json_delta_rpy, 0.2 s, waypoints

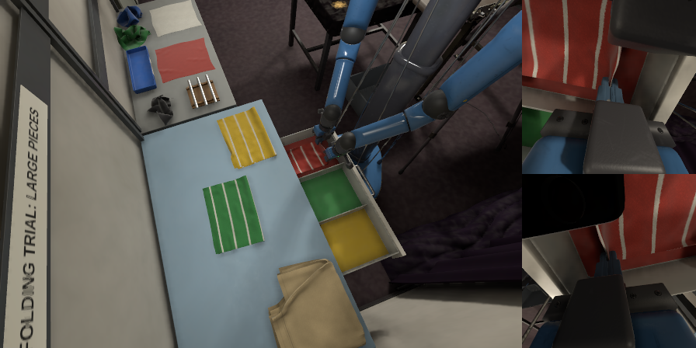R 252 -151 720, 9 -5 -100, 88 -46 10, 4. L 302 -56 722, -1 -23 -97, -88 46 -10, 4. Base. Camera 923 110 1826, -28 -30 -91, -67 74 -4

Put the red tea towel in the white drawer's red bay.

{"right": {"position": {"x": -2.2, "y": 1.4, "z": -4.2}, "rotation": {"roll": 0.4, "pitch": 0.6, "yaw": 0.0}, "grip": 0.00}, "left": {"position": {"x": -2.2, "y": 1.4, "z": -4.2}, "rotation": {"roll": 0.4, "pitch": 0.6, "yaw": 0.0}, "grip": 0.00}, "base": {"forward": -0.1, "left": 0.1, "turn_left": 0.0}}
